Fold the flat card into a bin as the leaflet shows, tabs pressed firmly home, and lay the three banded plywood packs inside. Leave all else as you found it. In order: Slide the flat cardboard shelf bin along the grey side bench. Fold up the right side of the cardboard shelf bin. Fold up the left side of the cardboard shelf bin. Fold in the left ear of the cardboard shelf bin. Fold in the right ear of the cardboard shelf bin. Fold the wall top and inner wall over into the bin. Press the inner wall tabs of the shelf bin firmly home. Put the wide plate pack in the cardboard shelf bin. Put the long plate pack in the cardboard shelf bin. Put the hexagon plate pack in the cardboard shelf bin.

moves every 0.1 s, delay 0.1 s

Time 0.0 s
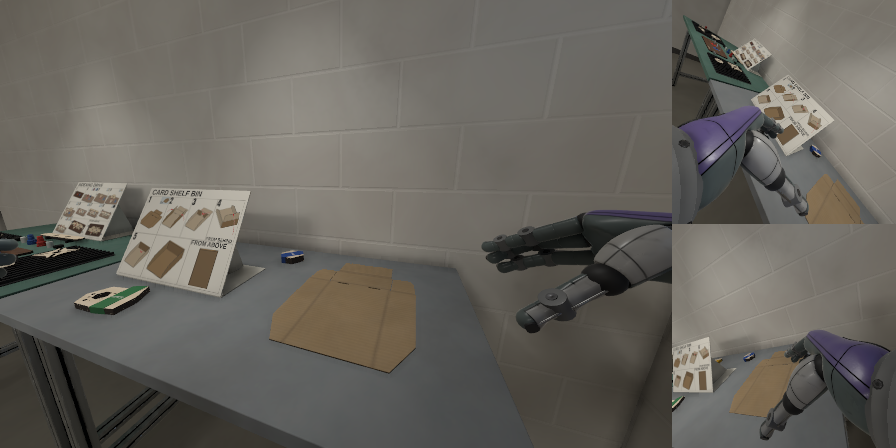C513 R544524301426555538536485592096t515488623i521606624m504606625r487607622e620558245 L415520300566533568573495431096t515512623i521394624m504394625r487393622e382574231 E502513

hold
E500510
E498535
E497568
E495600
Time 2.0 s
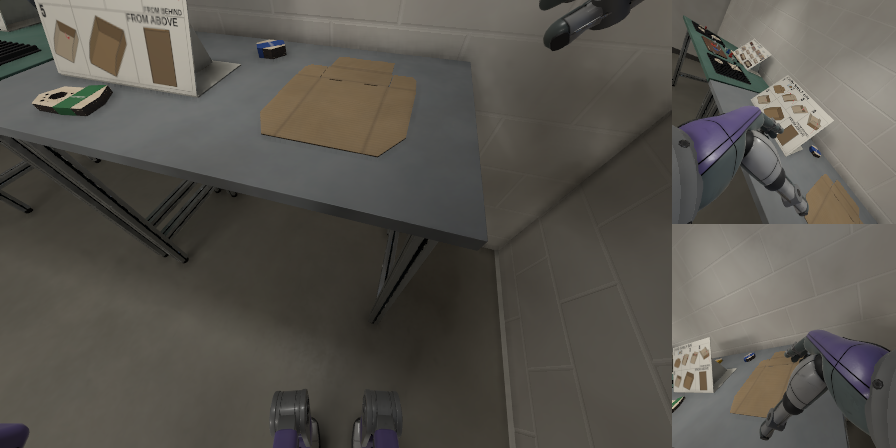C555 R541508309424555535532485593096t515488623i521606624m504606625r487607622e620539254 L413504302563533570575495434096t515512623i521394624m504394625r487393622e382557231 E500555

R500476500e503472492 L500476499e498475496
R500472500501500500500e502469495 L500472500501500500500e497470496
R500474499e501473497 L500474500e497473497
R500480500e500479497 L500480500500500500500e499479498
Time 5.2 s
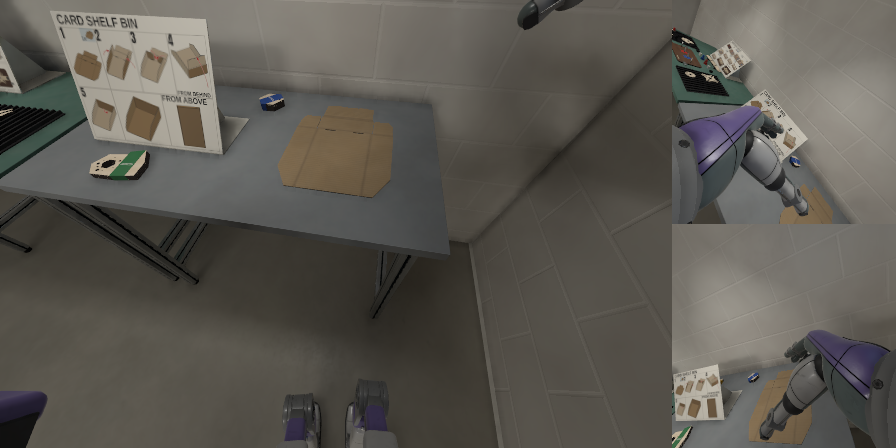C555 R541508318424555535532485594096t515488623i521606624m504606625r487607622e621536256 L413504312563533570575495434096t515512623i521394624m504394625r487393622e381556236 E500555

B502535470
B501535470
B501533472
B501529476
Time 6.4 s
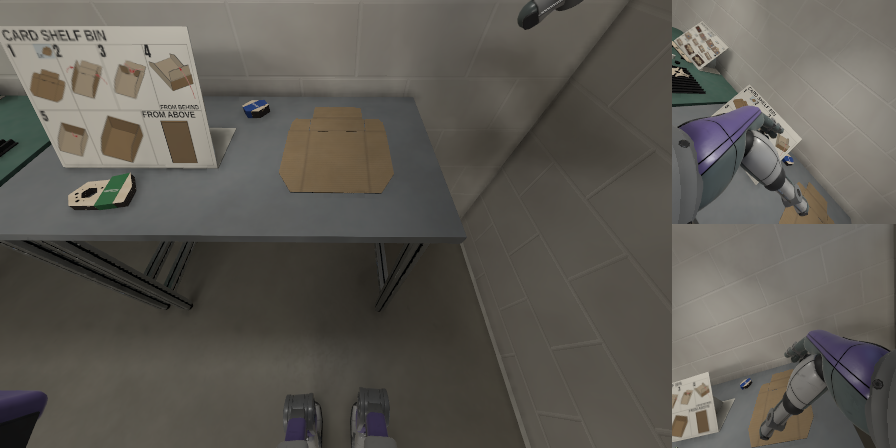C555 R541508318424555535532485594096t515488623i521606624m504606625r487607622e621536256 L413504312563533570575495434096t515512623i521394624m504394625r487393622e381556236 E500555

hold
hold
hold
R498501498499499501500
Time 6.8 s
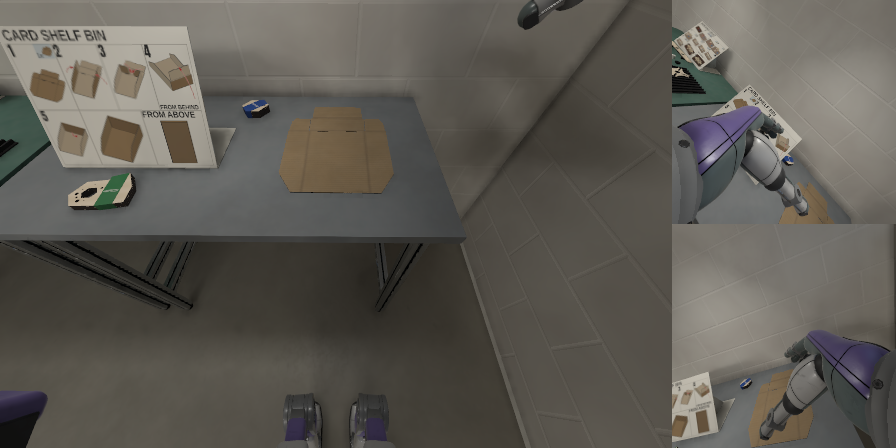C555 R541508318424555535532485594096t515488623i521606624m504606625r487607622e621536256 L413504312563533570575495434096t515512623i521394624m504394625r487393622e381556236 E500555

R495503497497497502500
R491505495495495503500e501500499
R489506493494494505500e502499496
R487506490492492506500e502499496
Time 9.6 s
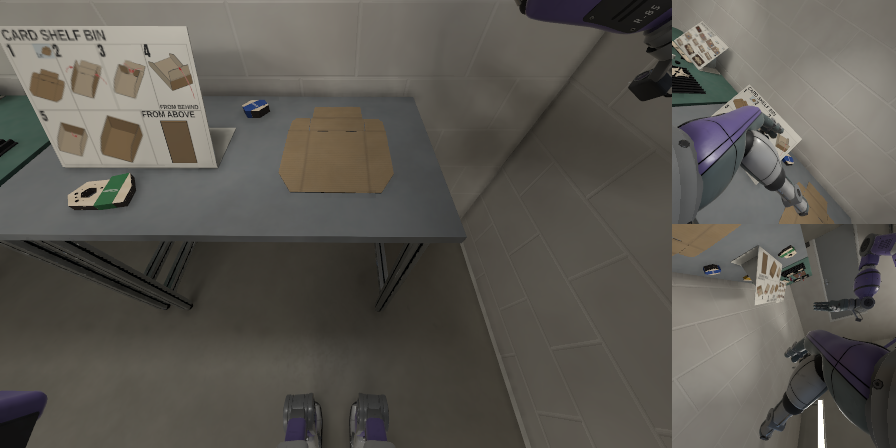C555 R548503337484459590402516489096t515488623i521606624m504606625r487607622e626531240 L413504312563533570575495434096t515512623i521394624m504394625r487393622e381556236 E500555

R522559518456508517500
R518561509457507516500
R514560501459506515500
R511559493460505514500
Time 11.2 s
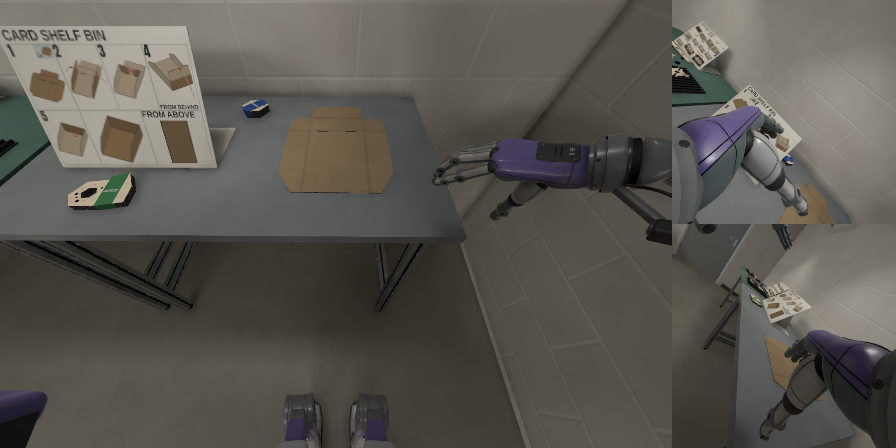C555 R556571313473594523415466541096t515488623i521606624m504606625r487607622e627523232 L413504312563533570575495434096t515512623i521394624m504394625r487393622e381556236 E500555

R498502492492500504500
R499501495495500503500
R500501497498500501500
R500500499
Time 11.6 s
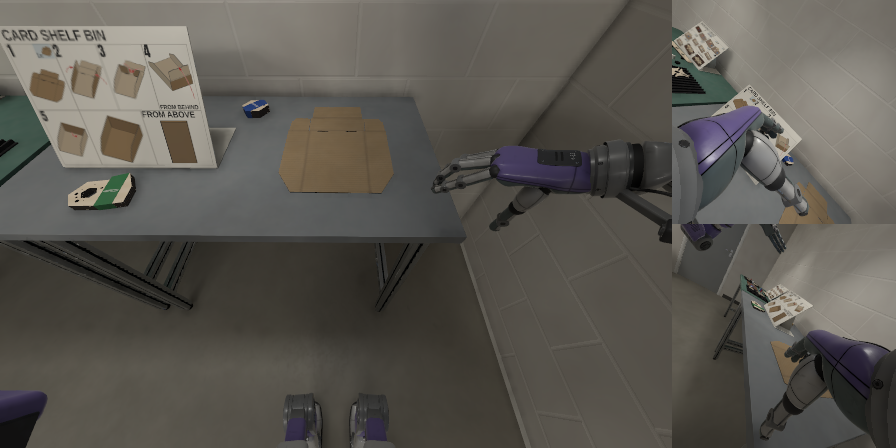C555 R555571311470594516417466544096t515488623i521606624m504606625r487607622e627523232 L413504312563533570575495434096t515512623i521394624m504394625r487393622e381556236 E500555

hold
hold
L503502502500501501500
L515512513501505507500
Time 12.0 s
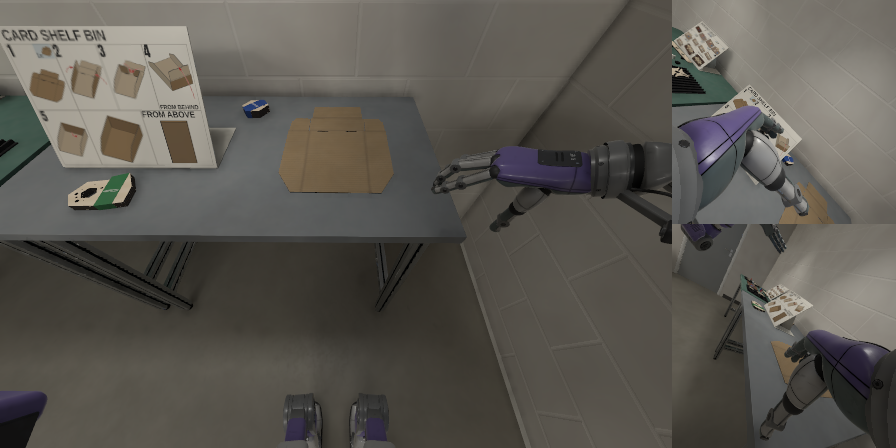C555 R555571311470594516417466544096t515488623i521606624m504606625r487607622e627523232 L413504312563533570575496434096t515512623i521394624m504394625r487393622e381556236 E500555

L528522525501510514500
L535528531502513517500
L535529531502514518500
L535528531502514518500
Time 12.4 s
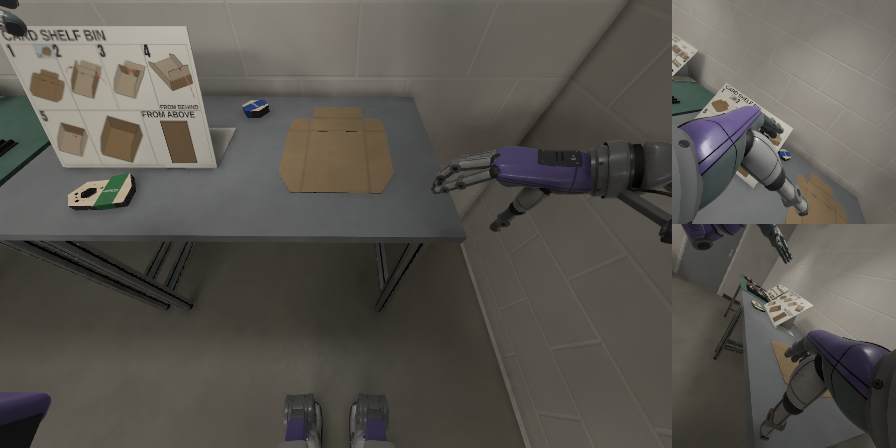C555 R555571311470594516417466544096t515488623i521606624m504606625r487607622e627523232 L426515324565547559561513422096t515512623i521394624m504394625r487393622e381554237 E500555

L536528531502513518500
L535529531502513517500e498483517
L535530531502513517500e508501532
L534528531503513517500e516514541
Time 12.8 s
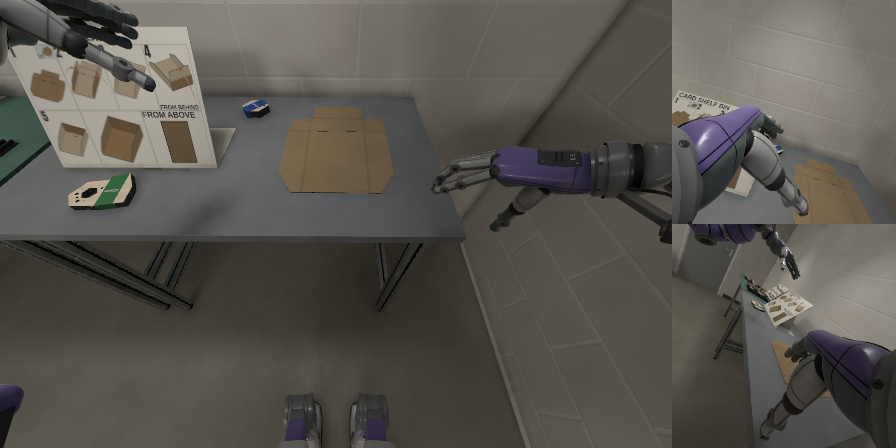C555 R555571311470594516417466544096t515488623i521606624m504606625r487607622e627523232 L441528337562562548540528413096t515512623i521394624m504394625r487393622e380548244 E500555

L537529532503514518500
L537528532502514518500
L537528531502513518500
L536529531502513518500
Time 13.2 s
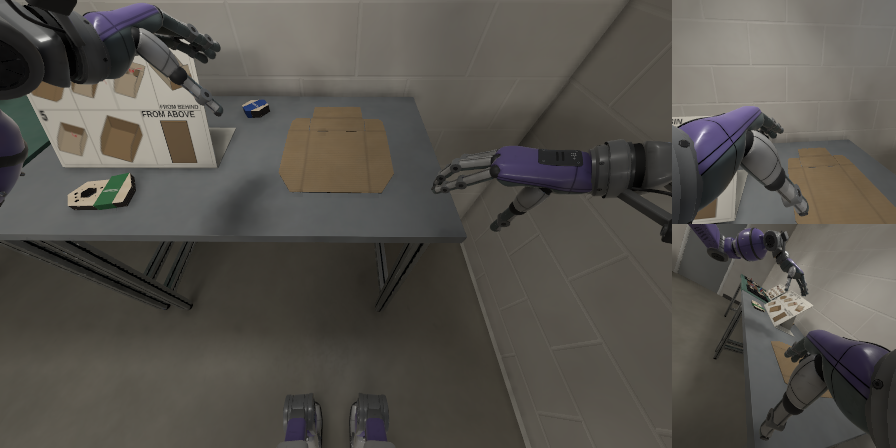C555 R555571310470594516417466544096t515488623i521606624m504606625r487607622e627523232 L456541350552577538513537408096t515512623i521394624m504394625r487393622e390554263 E500555

L537529531502513518500
L538529531503513518500
L538529531503513518500
L537529531502513517500
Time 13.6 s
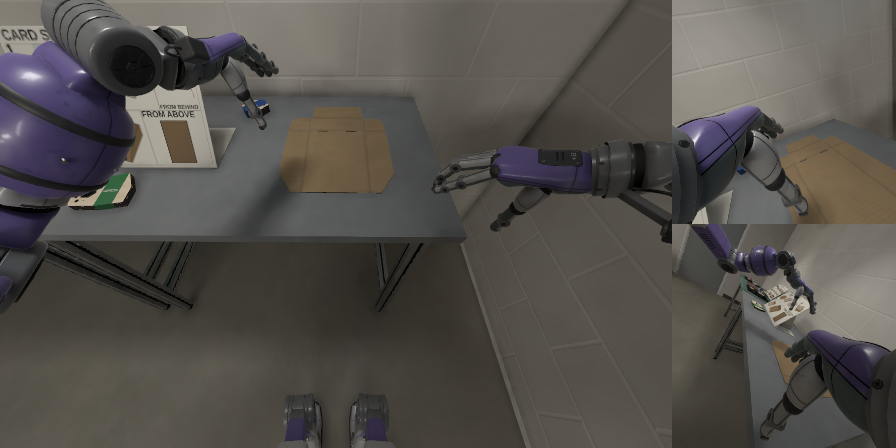C555 R555571310470594516417466544096t515488623i521606624m504606625r487607622e627523232 L470553363537587532485539409096t515512623i521394624m504394625r487393622e403557277 E500555

L537529531502513518500
L537529531502513518500
L537529530503513518500
L537529530503513518500
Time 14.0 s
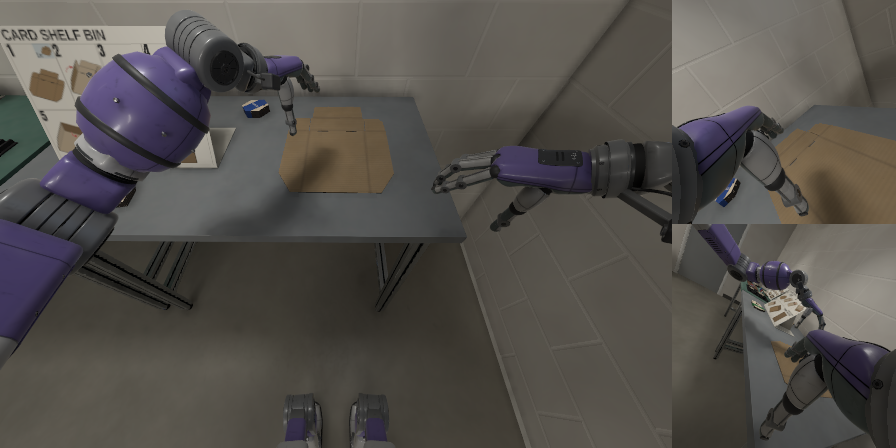C555 R555571310470594516417466544096t515488623i521606624m504606625r487607622e627523232 L485566376519594528458533416096t515512623i521394624m504394625r487393622e418555290 E500555

L535527528502513517500
L522517518502508510500
hold
L500500501
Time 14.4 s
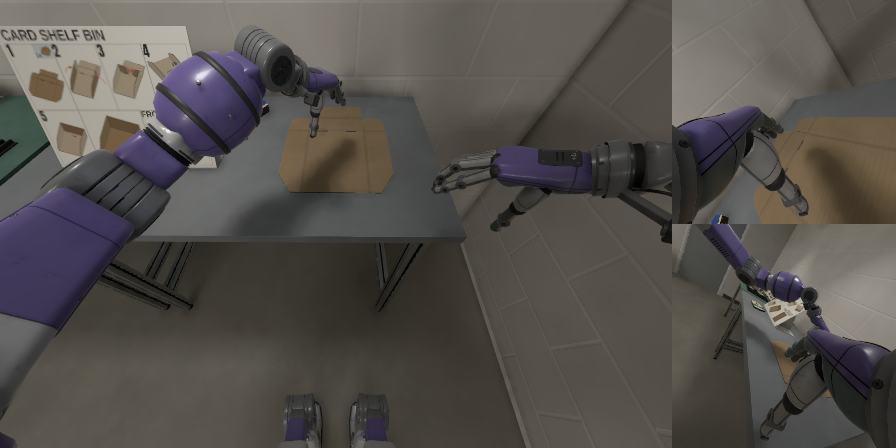C555 R555571310470594516417466544096t515488623i521606624m504606625r487607622e627523232 L494574383507596528443527422096t515512623i521394624m504394625r487393622e430553296 E500555

L500500500500500500500
hold
R501501500 L501503501499500501500
R501505499500499501500 L500517502494500502500
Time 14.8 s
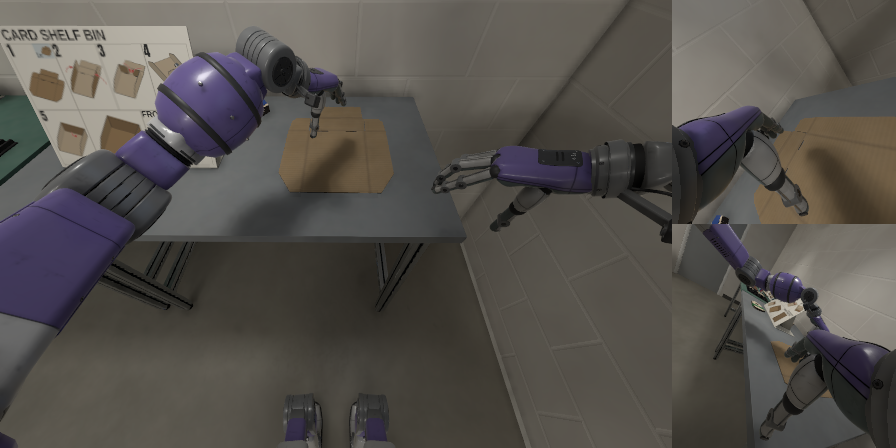C555 R555571310470594516417466544096t515488623i521606624m504606625r487607622e627523232 L494575384507596528443526422096t515512623i521394624m504394625r487393622e431552296 E500555

R501510497501497502500 L500534504488500502500
R501512497501496502500 L501543506485500503500
R502512497501497502500 L502542506485500504500
R501512496500497502500 L501535504489500503500
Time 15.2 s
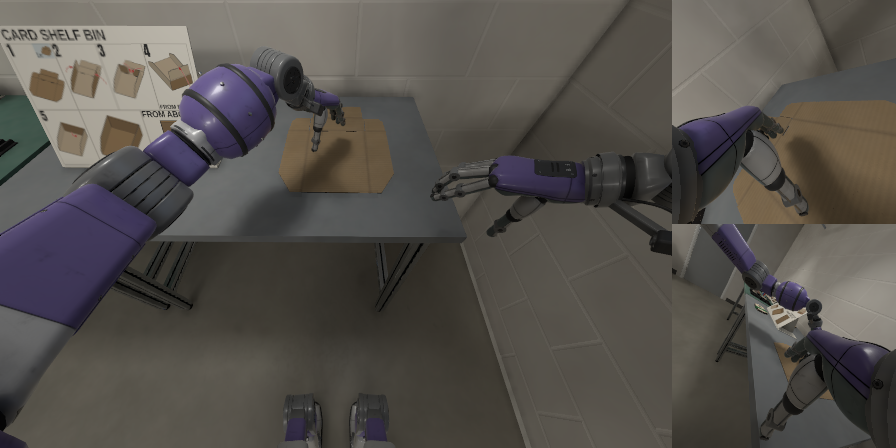C555 R556575309466593516416463539096t515488623i521606624m504606625r487607622e627524232 L494591385503600508442508419096t515512623i521394624m504394625r487393622e441552299 E500555

R502512495500497501500 L500528502493499502500
R501512496501496501500 L500521501
R501512496501496502500 L500515499
R501512496500496502500 L500509491500500500500e489506496
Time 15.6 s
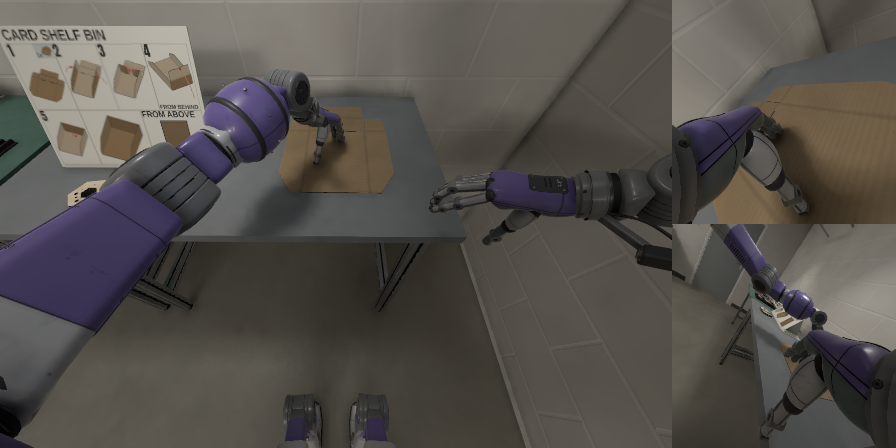C555 R556581308463592515415461534096t515488623i521606624m504606625r487607622e627525233 L495599386501600502443503418096t515513623i521394624m504394625r487393622e446553299 E500555

R502513497500497502500 L499508480
R502512497501497502500 L499507467
R502512496501496502500 L499507457t503501500
R501512496501496502500 L499507452m501503501
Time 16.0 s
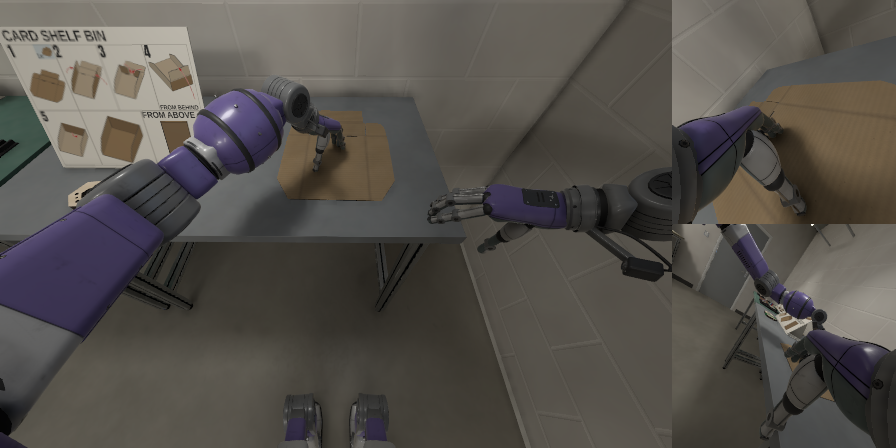C555 R557586306460591513414458530096t515488623i521606624m504606625r487607622e627527233 L495600374501600503443503418096t512511623i521394624m503392625r487393622e434558295 E500555

R501512497500497501500 L499507452t504502500
R502513497500497501500 L499507451t505502500m501504501
R502512497501496502500 L499507450498501500500
R501512497501496502500 L499507451t506502500
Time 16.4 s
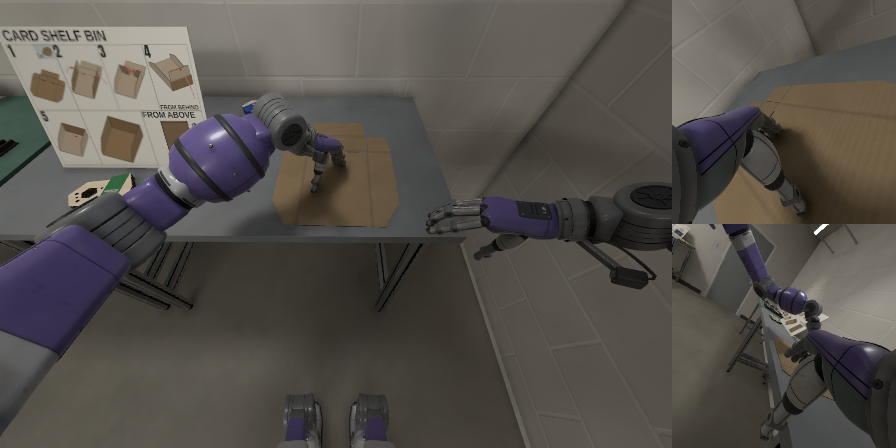C555 R557591304457589512414455525096t515488623i521606624m504606625r487607622e627530235 L495600355501600503442503418096t513512623i521394624m504392625r487393622e423564287 E500555

R501512496500497502500 L499507451e478509482
R502512497500497501500 L499507451m501504502e480508483
R502512497501496501500 L499507451m501504502e482509483
R502513497501496502500 L499508453e485509483
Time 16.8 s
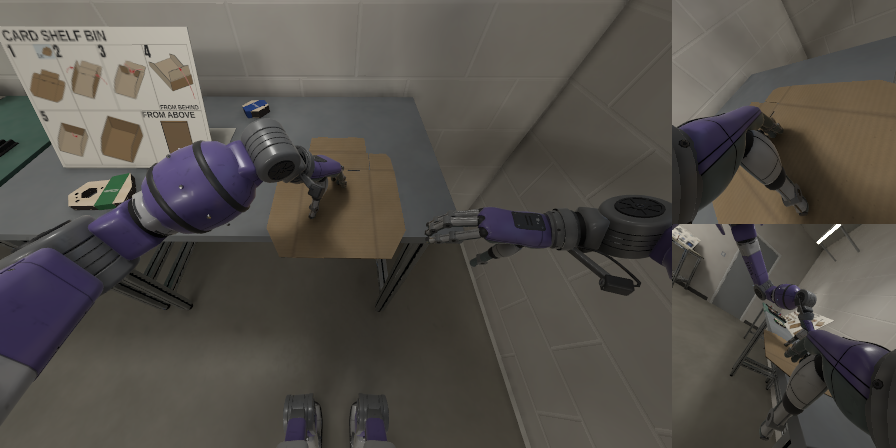C555 R558596303454588511414453520096t515488623i521606624m504606625r487607622e627533236 L495599335501600503442503419096t515511623i521394624m504392625r487393622e414567280 E500555

R501512496500497502500 L499508456t504503499m501505501
R501512497500497502500 L499508462m501506501
R501511497501497501500 L499508470t503503499
R501507498500498501500 L499508481
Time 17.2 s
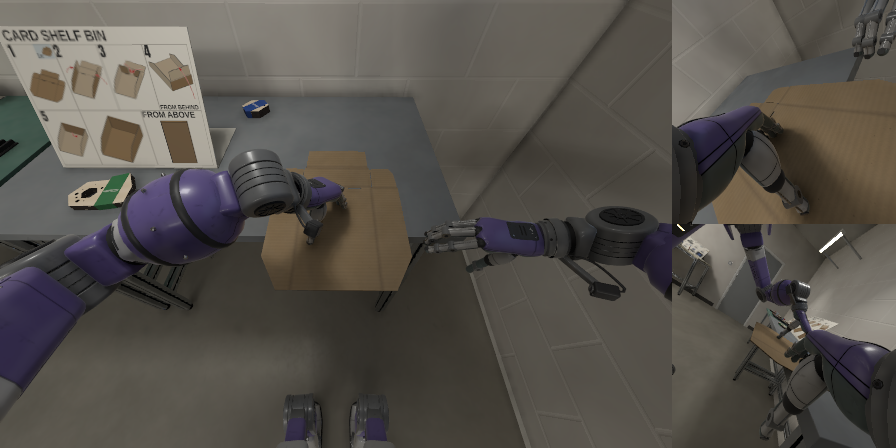C555 R558601301451587509415450515096t515488623i521606624m504606625r487607622e626537237 L495600321502600503442503419096t516512623i521394624m504393625r487393622e411570275 E500555

hold
R500501500500500500500 L499507495m502506501
Lt502502499
Lm502507501
R500503500 L499508497
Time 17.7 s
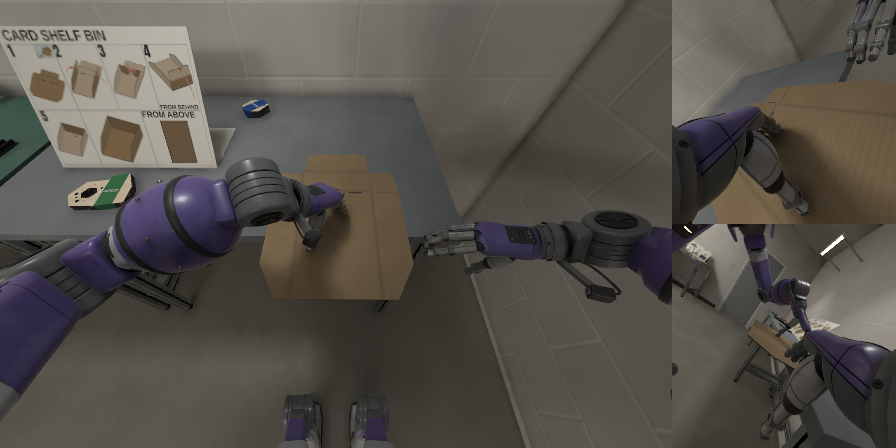C555 R558602301451586509415450515096t515488623i521606624m504606625r487607622e626537237 L495600319502600503442503419096t516513623i521394624m504392625r487393622e410570275 E500555

R500519498 L499510497t503502500
R497534496 L499512496t503501500m501507502
R488531497 L499513496t503500500m501507502
R480517499 Lt501498500m501507502
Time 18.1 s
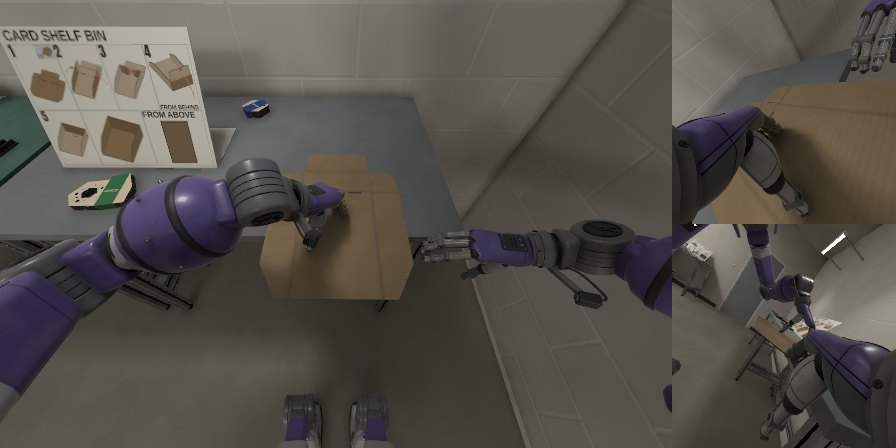C554 R557611300450586508415450515096t515488623i521606624m504606625r487607622e625544239 L495600319502600503442504419096t516514622i521394624m504393625r487393622e410570275 E500555

R483500499
R491489500 Lt502497501
R493484500 Lt503496501
R493482500m501508499 Lt503495502
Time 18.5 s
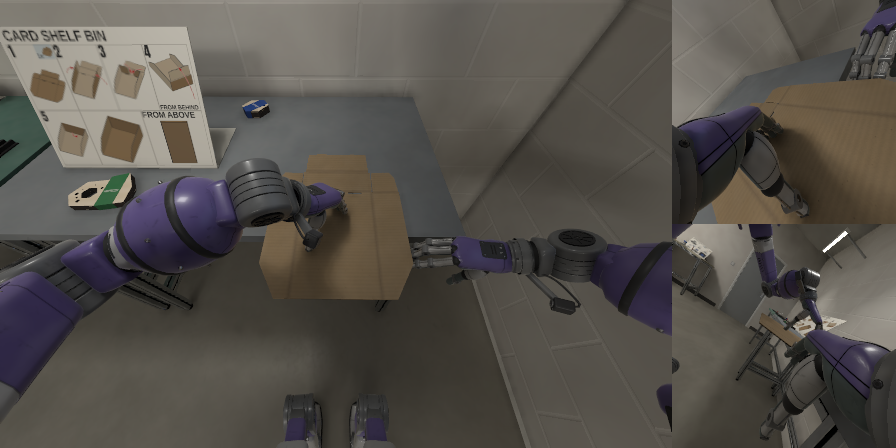C554 R552611299451587509415450515096t515488623i521606624m503599627r487607622e624543239 L495600319502600503442504419096t515514622i521394624m504393625r487393622e410570275 E500555

R492481501500499499500m501511498 Lt503493502m502507503
R491481501500499498500m501514497
R488479501499499497500m501514497 Lt503493501m502507503
R486479501499499496500i500503499m500515497 Lt504494501
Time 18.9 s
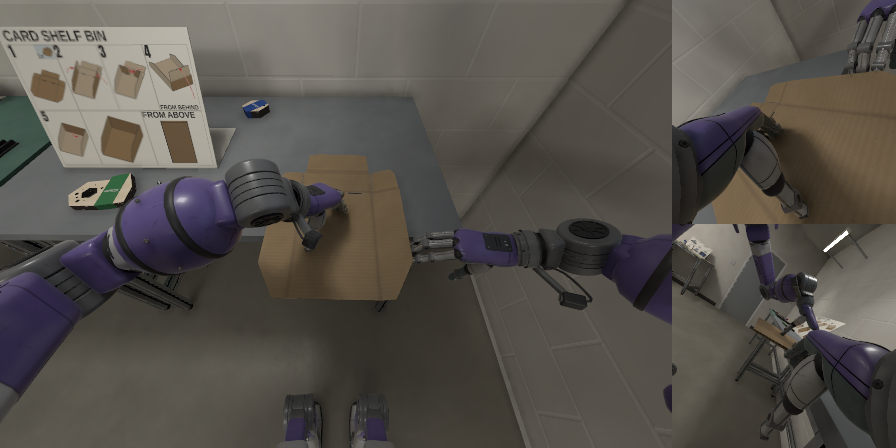C554 R550604299452588509414452515096t515488623i521604625m504599627r488606622e625539239 L495600319502600504442504419096t514514622i521394624m504393625r487393622e410570275 E500555

R482481501499500495500m500516496
R479483501499500494500m500516496 Lt504494501
R478486501498499493500m500514496 Lt504494502
R477488501498499493500i500499500m500509498
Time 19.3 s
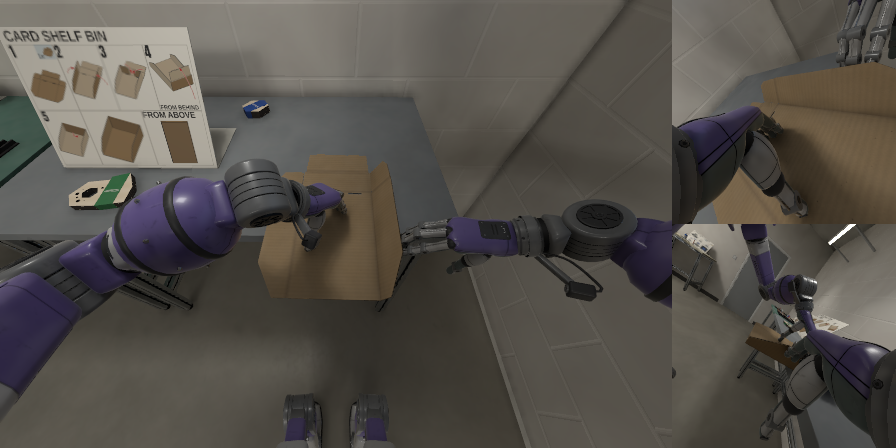C554 R544596299459591508411458516096t515488623i521606624m505609624r488607622e626538240 L495600319502600503442504419096t515513622i521394624m504393625r487393622e410570275 E500555

R476491501499500494500 Lm501509502
R476494501499500495500m499505499e496507515 Lt504493502
R476500501e495509516
R479503501i500501500m500505499
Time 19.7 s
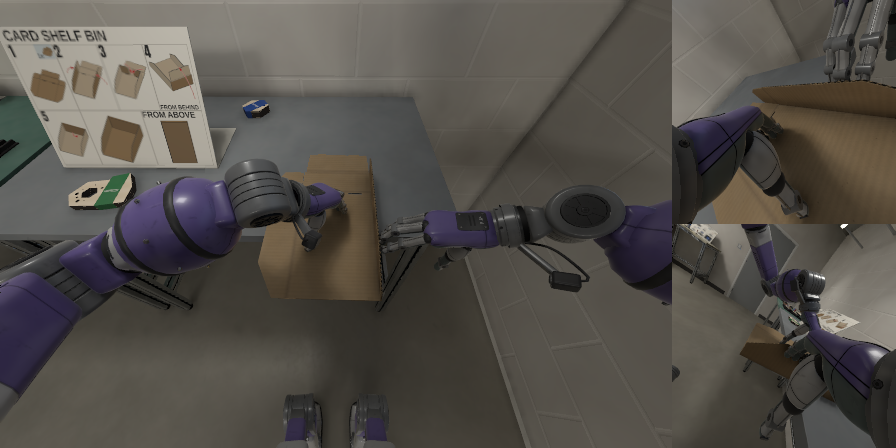C554 R534594299466594506407466516096t515488623i521604624m504609624r488607622e624541246 L495600319502600504442504419096t515514622i521394624m504394625r487393622e410570275 E500555

R494501501 Lt504494501
R512496501m500505499
R532491500501500504500m500504500
R540487501501501507500 L500510497t504495501
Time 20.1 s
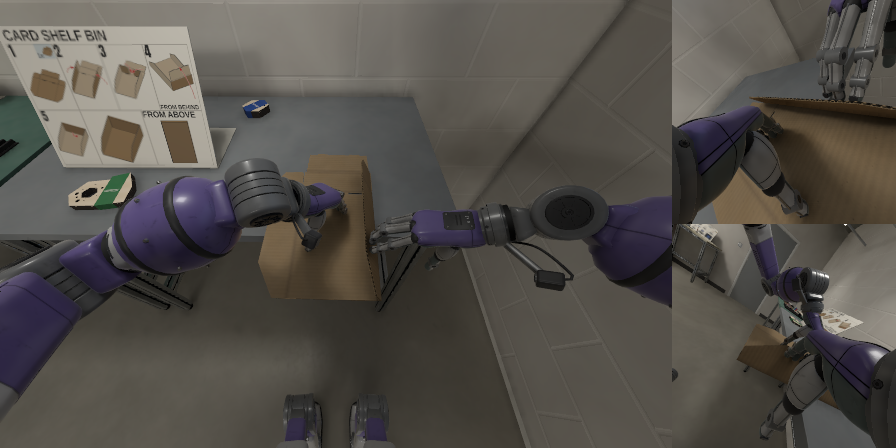C554 R535593299465594506408465516096t515488623i521606624m504610624r488607622e625539243 L495600319502600503442504419096t515514622i521394624m504393625r487393622e410570275 E500555

R518483507499506502500m500501500 L499493497
R487482511496512496500m500499500 L496476496498501500500
R471480513495515493500m500495501 L485474495501505497500t499500501m500502501
R469480512495516492500m500495501 L474485491504510494500t497503501m499495499
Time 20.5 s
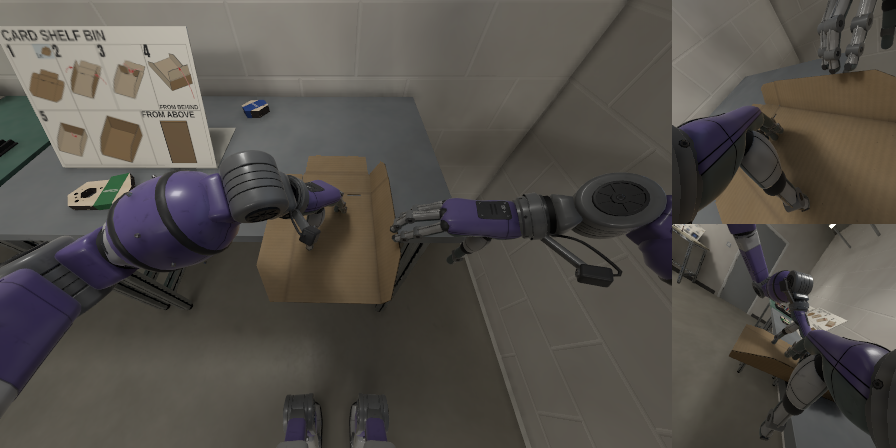C555 R537585302467594508411467530096t515488623i521606624m504611625r488607622e625536242 L492593317503600502439504421096t518509623i521394624m505401627r487393622e407567275 E500555

R469481512496517492500 L466496487505514492500m499493498
R470483513496517493500m500498500 L464500486505515491500
R469489514495518493500 L463501486504515491500
R470496515495518492500 L463501486504515491500
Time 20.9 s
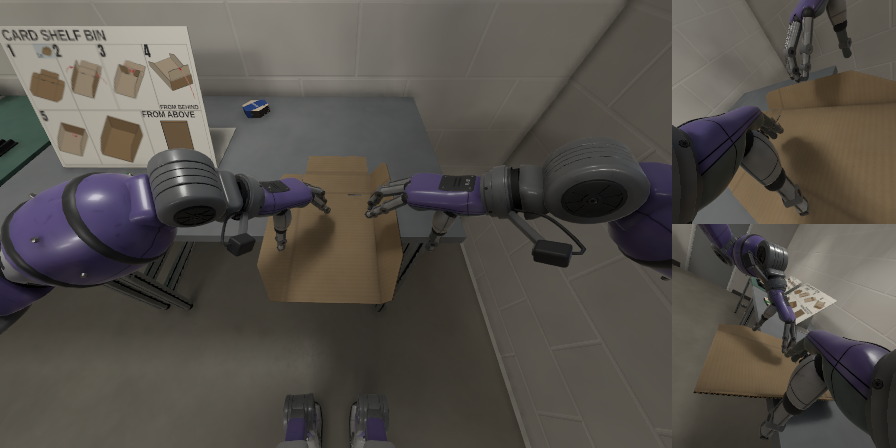C555 R525579307478597508416477550096t515488623i521606624m504607625r488607622e619543257 L480592312514599508427516434096t516512623i521394624m504394625r487393622e388557256 E500555

R471505515496517492500e469519547 L463501487505515491500
R472511514496517493500 L463501487505514491500
R474514512496517493500 L464501488504513492500
R476516511496516493500 L466502490504512492500
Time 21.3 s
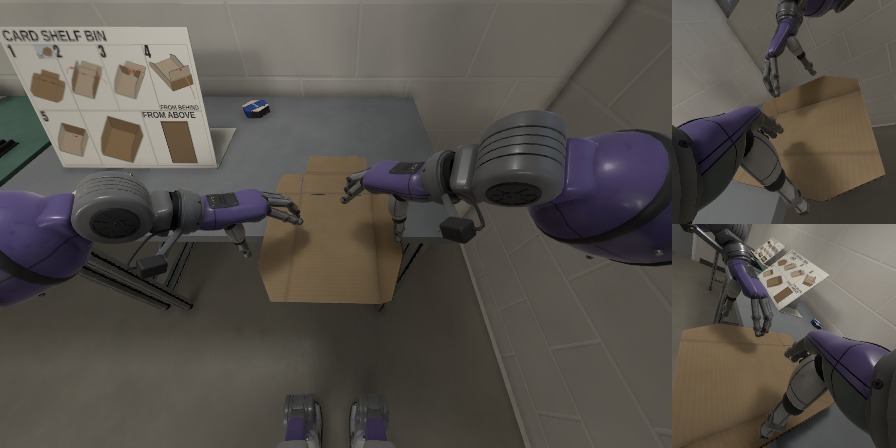C555 R514581313491599505430490571096t515488623i521606624m504606625r488607622e605552276 L465592307528595510417529452096t516512623i521394624m504394625r487393622e377541240 E500555

R480522510496512494500 L467505490505513492500
R486530507497508496500 L467510489505514492500
R493533503499504498500 L466517488505514491500
R497530501 L465525488505514491500e501510496
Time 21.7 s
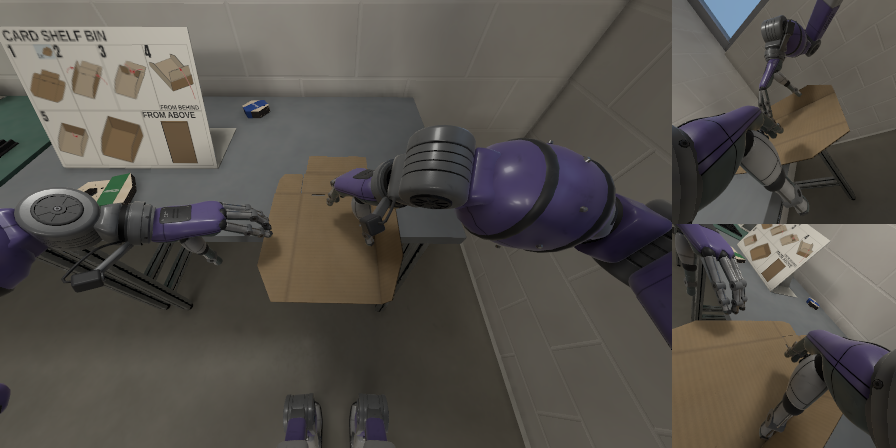C555 R506592316499600501442498581096t515488623i521606624m504606625r488607622e594560282 L451595302541591511414542471096t516512623i521394624m504394625r487393622e376535233 E500555

R499526500 L472523490504511493500
R500521500 L487513494502506496500
R501514500
R502511499
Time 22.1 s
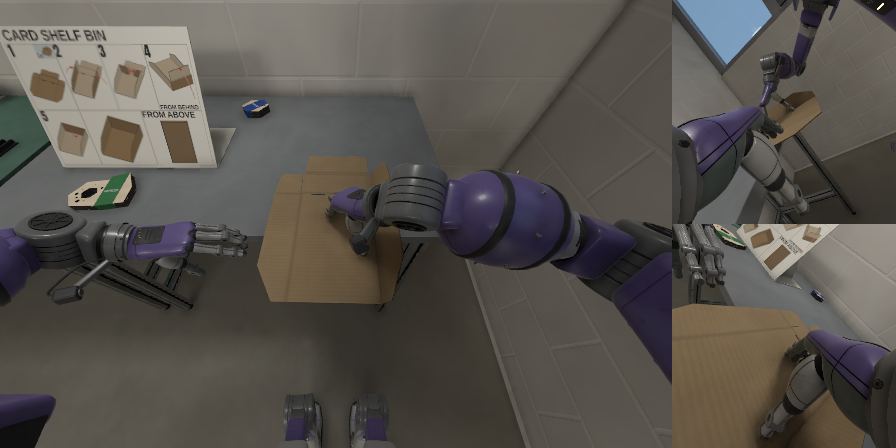C555 R505600317498600503442497581096t515487623i521606624m504606625r488607622e594563280 L442602299550586510415551484096t516512623i521394624m504394625r487393622e376539233 E500555

hold
hold
Rt500502501
Rm500501502
L500501502
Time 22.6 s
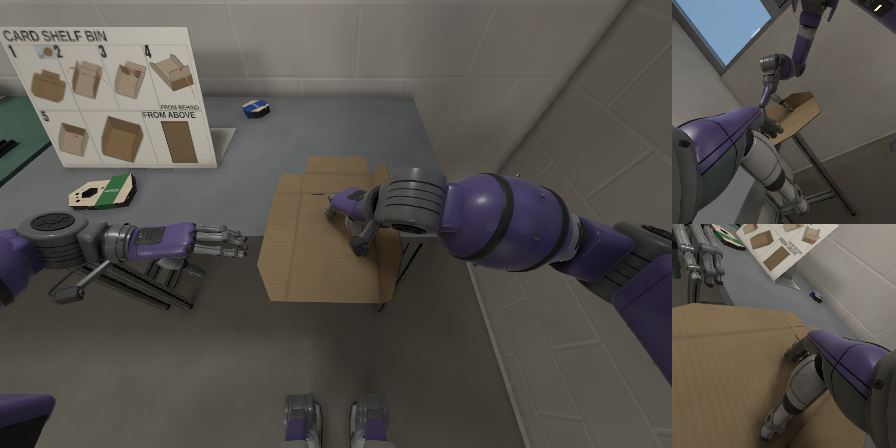C554 R505600317498600503442496581096t515487623i521606624m504606624r488607622e594563280 L442602299550586509415550484096t516512623i521394624m504394625r487393622e376539233 E500555

hold
Rt500502501
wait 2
Rt500503501m500502501 L500519501500501501500
L500536501
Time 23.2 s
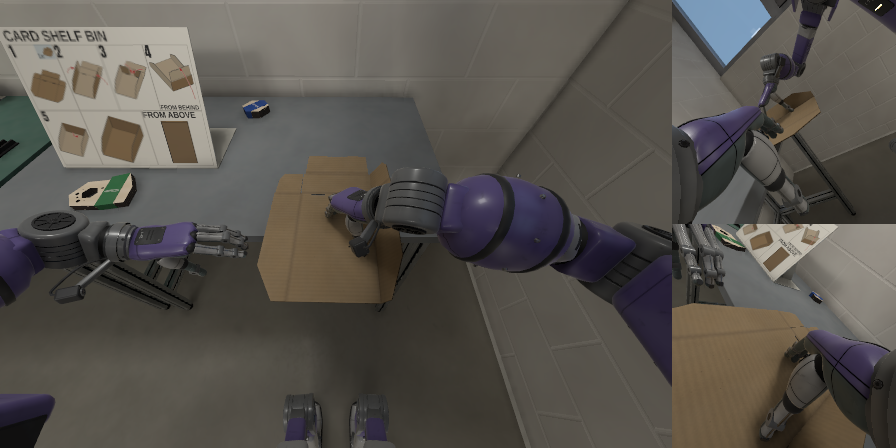C554 R505600317498600504442496581096t515487623i521606624m504606625r488607622e594563280 L442602299549586509415550484096t516512623i521394624m504394625r487393622e376542234 E500555

L509534501499501500500
L517518501500501500500
Rt501503501 L516502500
L510491500500500500500
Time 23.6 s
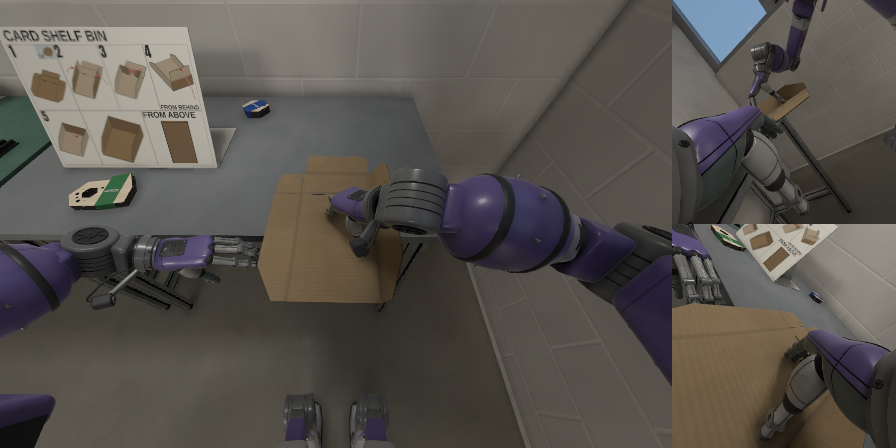C554 R505600317498600504442496581096t515487623i521606624m504606626r488607622e594563280 L447614299549587509415550486096t516512623i521394624m504397626r487393622e379550235 E500555

L506485501
Rm501502500 L506483501m500493499
L507482501500500501500m500490498
L508481501m500487498
